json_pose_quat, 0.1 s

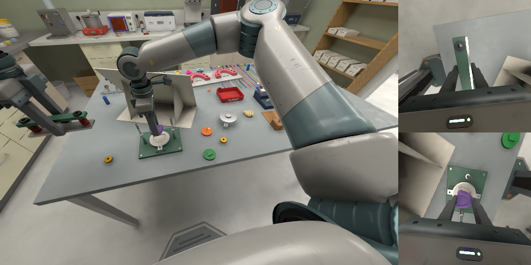R 557 28 97, 0 0 -100, -100 8 0, 47. L 550 297 200, 0 0 -100, 100 -8 0, 40. Camera 132 -23 502, 64 -21 -74, -31 -95 0
{"right": {"position": [0.557, 0.028, 0.097], "rotation": [0.001, 0.678, -0.735, -0.002], "gripper": 0.047}, "left": {"position": [0.550, 0.297, 0.200], "rotation": [0.001, 0.736, 0.677, 0.001], "gripper": 0.040}}

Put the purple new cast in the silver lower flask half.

{"right": {"position": [0.557, 0.028, 0.090], "rotation": [0.000, 0.678, -0.735, -0.002], "gripper": 0.038}, "left": {"position": [0.550, 0.297, 0.203], "rotation": [0.001, 0.736, 0.677, 0.002], "gripper": 0.030}}
